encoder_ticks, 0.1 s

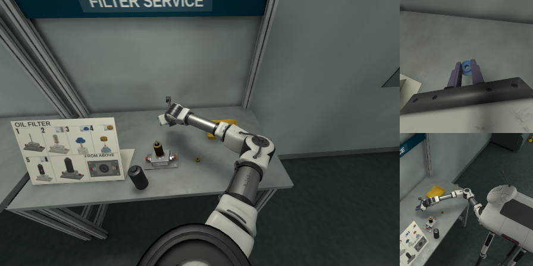R joints 42 81 -92 93 -124 47 34, 924 125 124, 65 34 -68, 46 -89 0, 21. Torso joints 670. Base. Head -5 44. Camera 251 -7 665, 71 -6 -70, -9 -100 0
2523,2968,1000,3107,640,2579,2435,21,670,0,0,2048,1990,2553

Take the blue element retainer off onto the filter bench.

2487,2919,970,3028,555,2541,2484,0,670,0,0,2048,1992,2553
